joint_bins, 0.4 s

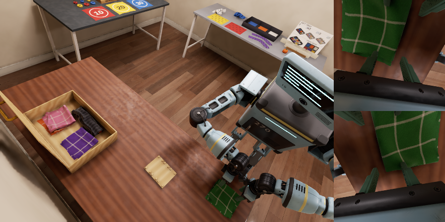R joints 96 25 -84 108 67 -88 -8, 447 -49 43, 8 8 -99, 100 -1 8, 54. L joints 122 23 -115 108 84 -61 -4, 453 59 44, 7 -9 -99, -100 0 -7, 54. Torso joints 404. Base. Camera 1029 -230 1005, -58 -29 -76, -62 76 19

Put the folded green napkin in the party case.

122 128 125 124 121 133 126 124 122 126 124 124 122 133 129 125 128 128 128 128
